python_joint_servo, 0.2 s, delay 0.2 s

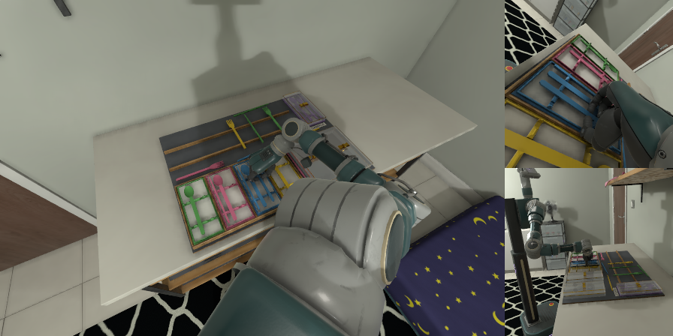R joints -33 40 35 101 92 -79 -83, 293 -399 25, 9 8 -99, 51 85 12, 0, tips 18 35 106, 19 56 108, 6 44 65, -10 42 57, -22 42 52. Torso joints 741. Base. Head -56 55. Camera 91 -65 657, 32 -47 -82, -83 -56 0
arm.servo_j([-0.583, 0.706, 0.612, 1.755, 1.609, -1.373, -1.447])
arm.gripper.move(0.000)
arm.move_thumb(0.018, 0.035, 0.106)
arm.move_index(0.019, 0.056, 0.108)
arm.move_middle(0.006, 0.044, 0.065)
arm.move_ring(-0.010, 0.042, 0.057)
arm.move_little(-0.022, 0.042, 0.052)
torso.move(0.741)
base.move(0.000, 0.000, 0.000)
head.move(-0.972, 0.960)

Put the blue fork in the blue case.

arm.gripper.move(0.005)
arm.move_thumb(0.018, 0.031, 0.106)
arm.move_index(0.019, 0.058, 0.107)
arm.move_little(-0.021, 0.042, 0.052)
base.move(0.000, 0.000, 0.001)
head.move(-0.970, 0.960)
